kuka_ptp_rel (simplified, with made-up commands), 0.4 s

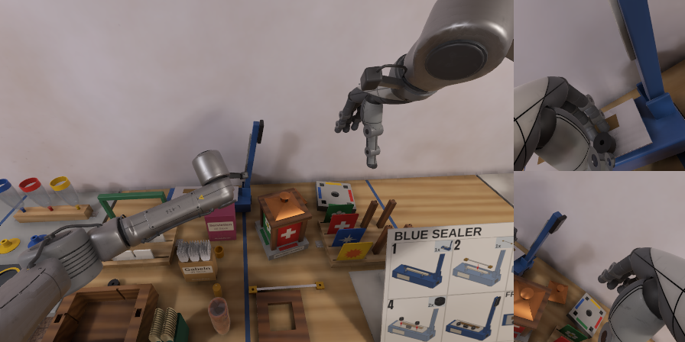R joints 69 75 -31 123 -103 98 -121, 509 -238 410, 0 0 -100, 100 0 0, 104, tips 9 -10 133, 25 112 135, 7 113 135, -11 113 131. L joints 52 25 -60 90 22 -82 72, 717 57 83, 0 1 -100, -100 -8 0, 24, tips 15 -31 134, 26 -72 135, 7 -70 135, -11 -44 64. Torso joints 760. Base. Head -6 40. Camera 140 -10 668, 76 -7 -65, -10 -100 0

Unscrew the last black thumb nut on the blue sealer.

R: PTP_REL {A1 -0.24, A2 0.07, A3 -0.01, A4 0.11, A5 -0.11, A6 -0.19, A7 0.01}
L: PTP_REL {A1 4.78, A2 9.47, A3 -3.87, A4 -0.82, A5 29.82, A6 26.32, A7 -46.75}
L: GRIP(28.6)
L: SET_thumb({thumb_x -0.3, thumb_y 3.8, thumb_z 0.5})
L: SET_index({index_x 0.0, index_y -0.7, index_z 0.0})
L: SET_middle({middle_x 0.0, middle_y -3.9, middle_z 0.2})
L: SET_ring({ring_x 0.0, ring_y 0.0, ring_z 2.9})
SET_torso({t1 1.5})
SET_base({forward 0.1, left -0.1, turn_left -0.05})
